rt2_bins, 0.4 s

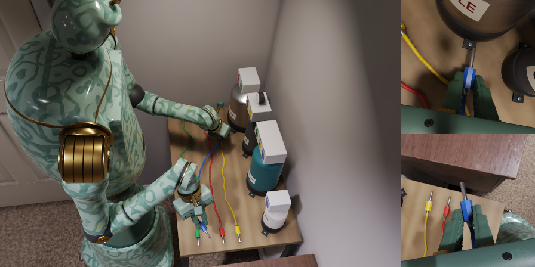R 307 -252 931, 21 -34 -92, -90 -44 -5, 15. L 467 186 808, 44 26 -86, 69 -71 14, 15. Base. Camera 231 -726 1998, 9 61 -79, 99 -13 1

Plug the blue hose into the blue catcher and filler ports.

0 152 115 140 144 124 173 255 128 102 152 101 98 92 255 128 128 128
